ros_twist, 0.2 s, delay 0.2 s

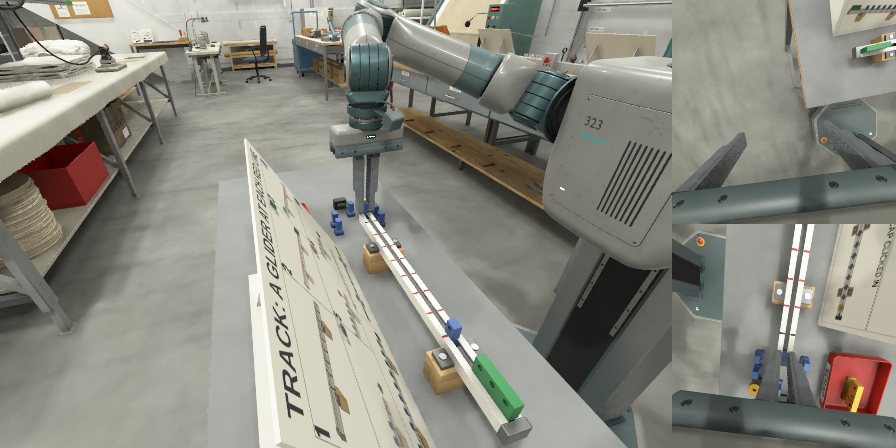R 505 -170 82, 0 0 -100, 100 5 0, 11. L 348 492 240, 0 0 -100, 0 -100 0, 128. Base. Camera 686 382 416, -18 -82 -55, -97 23 -3

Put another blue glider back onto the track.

right_twist: {linear: {x: -0.004, y: 0.099, z: 0.000}, angular: {x: 0.00, y: 0.00, z: 0.00}}
right_gripper: {position: 0.000}
left_twist: {linear: {x: 0.000, y: -0.002, z: 0.001}, angular: {x: 0.00, y: 0.00, z: 0.00}}
left_gripper: {position: 0.128}
cmd_vel: {linear: {x: 0.000, y: 0.000}, angular: {z: 0.00}}
